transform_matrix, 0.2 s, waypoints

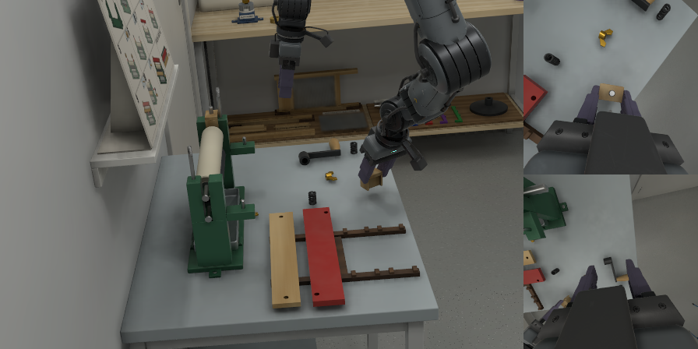R 188 -286 954, 18 0 -98, 1 -100 0, 54. L 6 -61 820, 24 -44 -87, -88 -48 0, 41. Base. Camera 195 1562 1648, 3 -89 -45, -100 1 -9
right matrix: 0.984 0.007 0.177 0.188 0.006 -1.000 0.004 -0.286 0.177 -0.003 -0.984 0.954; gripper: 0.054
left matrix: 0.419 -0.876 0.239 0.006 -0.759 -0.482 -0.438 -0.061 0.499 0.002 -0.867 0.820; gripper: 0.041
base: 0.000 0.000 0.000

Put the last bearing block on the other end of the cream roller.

left matrix: 0.445 -0.859 0.254 0.016 -0.743 -0.513 -0.429 -0.054 0.499 0.002 -0.867 0.843; gripper: 0.031
